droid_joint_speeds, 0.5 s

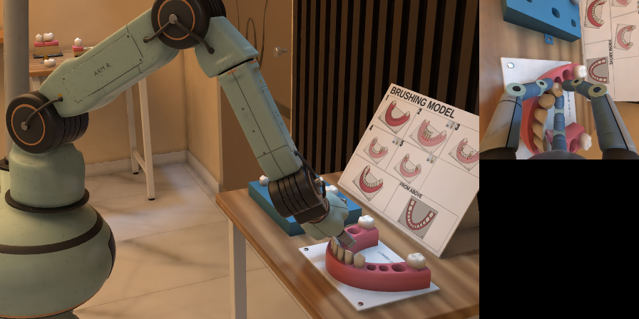R joints 44 45 100 -100 -55 96, 502 -248 69, 63 44 -64, 76 -53 39, 20, tips 0 -20 146, 12 7 144, -18 11 146. Torso joints 281. Base. Camera -80 -1207 658, 33 87 -36, 93 -36 -2

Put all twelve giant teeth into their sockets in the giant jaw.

[0.00, 0.01, 0.00, 0.00, 0.00, 0.00, 0.89, 0.000, -0.003, 0.001, 0.000, 0.000, 0.000, -0.004, 0.005, 0.002, 0.000, 0.000, 0.000, 0.000]
